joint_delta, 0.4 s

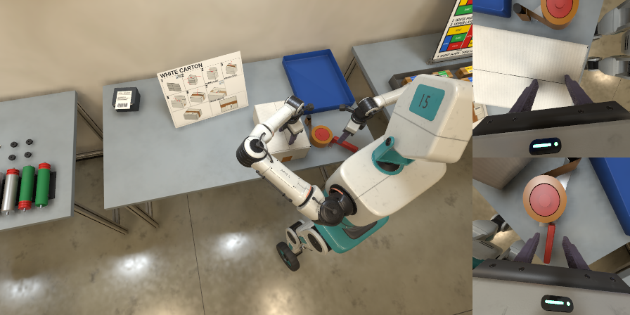R joints 81 60 -91 139 -102 86 54, 306 -205 81, 4 2 -100, 42 -91 0, 60. L joints 107 25 -109 101 -75 72 -20, 435 61 137, 0 -8 -100, -100 3 0, 70. Torso joints 399. Base. Camera 25 613 1264, 35 -23 -91, -53 -85 1

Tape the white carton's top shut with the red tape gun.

R419482450463388449494500 L494500496501494492501499 B500500500
